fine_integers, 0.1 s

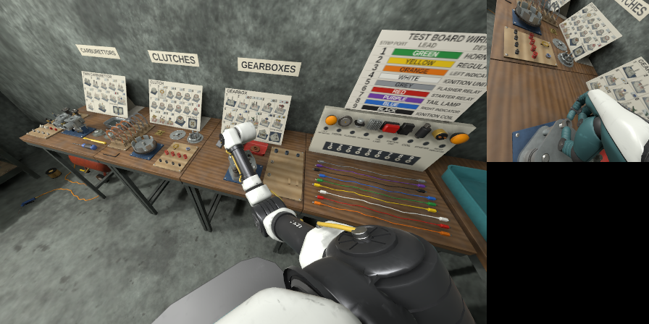R 611 -270 125, 0 0 -100, 100 6 0, 5, tips 18 32 106, 18 60 108, 6 45 63, -10 42 56, -22 42 51. Base. Head -29 46. Camera 64 -42 688, 61 -33 -72, -48 -88 0
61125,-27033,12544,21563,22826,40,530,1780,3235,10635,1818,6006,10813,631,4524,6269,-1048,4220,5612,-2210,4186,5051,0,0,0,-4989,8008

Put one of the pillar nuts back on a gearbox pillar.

61144,-27084,12254,21563,22827,34,0,1790,3860,10342,1946,5268,10418,634,4447,6321,-1068,4236,5601,-2142,4107,5082,-14,8,-2,-4986,8005
